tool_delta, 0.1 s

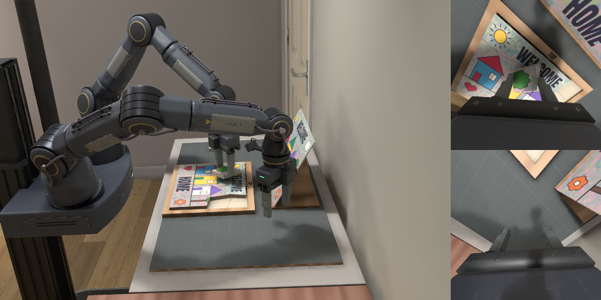R 96 614 1049, 0 100 0, 68 0 73, 67. L -37 626 1322, -1 100 1, 54 1 -84, 53. Base. Camera 697, -2 39 92, 100 6 0

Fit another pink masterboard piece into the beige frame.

R500500500 L461545501500500459497 B500500500
